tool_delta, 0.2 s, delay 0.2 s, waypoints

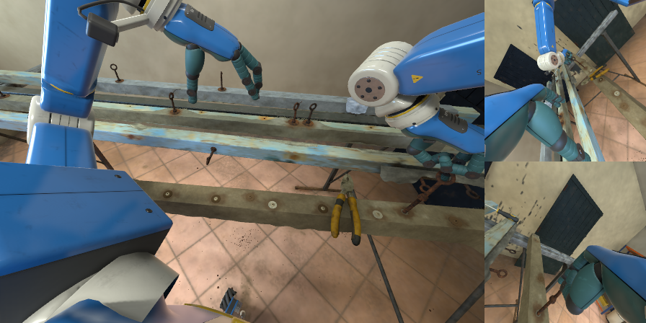R 361 266 220, 31 94 -13, 74 -33 -59, 0, tips 21 44 80, 16 53 126, 6 44 74. L -35 168 332, 8 98 18, -100 8 -2, 96, tips 15 13 123, 21 -106 124, 4 -107 125. Camera 1509, 0 72 69, 100 0 0

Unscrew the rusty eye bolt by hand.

R470503496499500500501t500500500i500501499m500500500 L500507499500500500500t500500500i500500499m500500500
